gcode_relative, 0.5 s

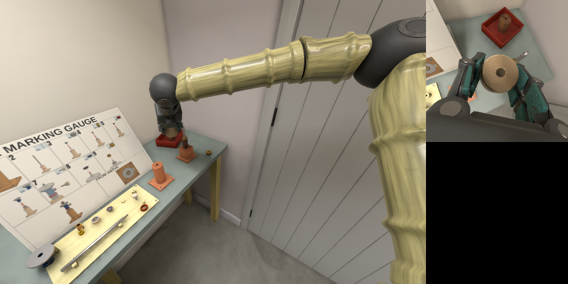R 677 221 238, 56 25 -79, 41 -91 0, 50. Base. Camera 139 6 536, 83 6 -56, 8 -100 0

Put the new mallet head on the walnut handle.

G91 G1 X14.5 Y-3.6 Z9.5 A0.0 B0.0 C0.0 S40.6
